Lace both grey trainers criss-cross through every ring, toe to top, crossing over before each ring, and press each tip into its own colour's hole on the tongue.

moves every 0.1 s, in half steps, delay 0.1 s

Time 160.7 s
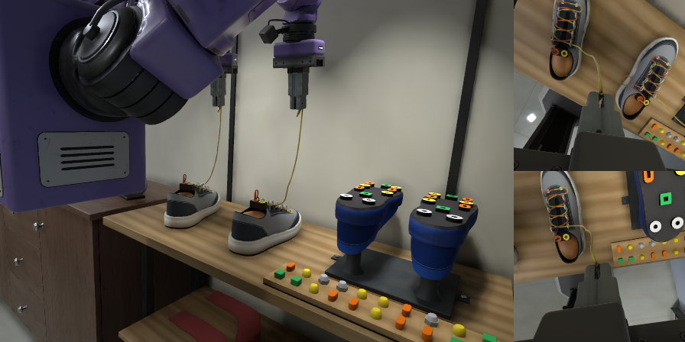C510 R516502424512598515581499442004e522447332 L468502469505598519596500473004e381444472

R450654542537498476500e523530533 L439652522541500488500e472526527
R450644540542498471500e516520548 L439640522548500486500e486518516
R448630541549498466500e509512569 L439628522556500483500e507508503
R445618539551498464500e505516594 L439614522560502482500e531502493
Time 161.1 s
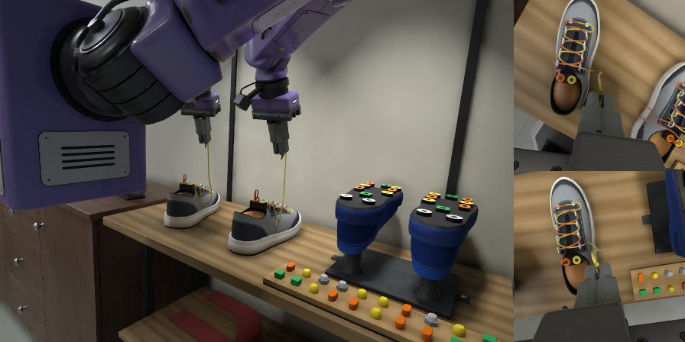C510 R509526431526591533581499441004e525450339 L458526472511591541596500474004e378448476

R447596535548498468500 L446592517556502483500e548498486
R456574529541496475500 L457568513546502485500
R471544519528498485500 L475540508529502489500
hold
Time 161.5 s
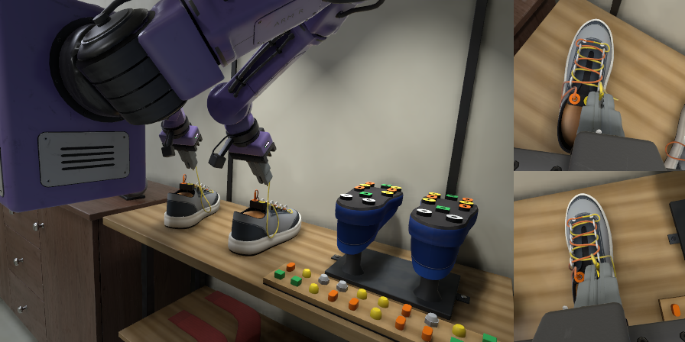C510 R502541436539574554581499442004e525454354 L450541475518574565596500473004e385447474

R494508503508500497500 L496506501
L498502500502500500500
hold
hold
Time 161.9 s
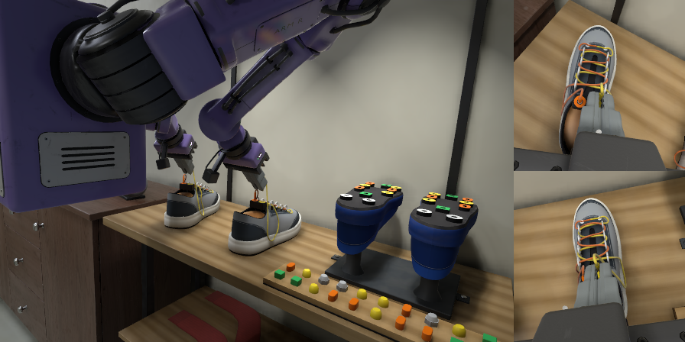C510 R501543437541571558582501442004e525455356 L449543476520571568596500472004e386448473

hold
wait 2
R500502500
R500508500 L500506500
R500516500 L500514500
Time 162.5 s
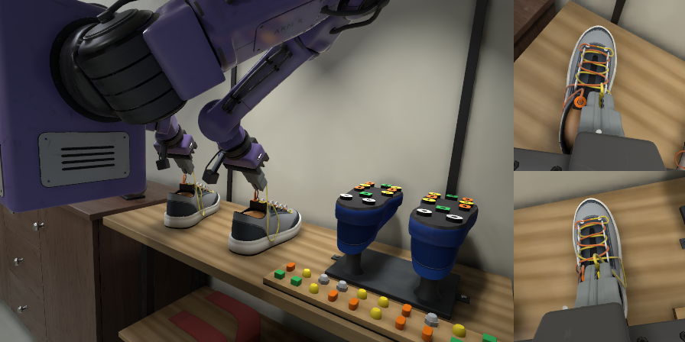C510 R501543437541571558582500442004e526455356 L449543476520571568596500472004e386448473

R500524502 L500524500
R500530502 L500530500
R500530502 L500530500
R500526500 L500526500
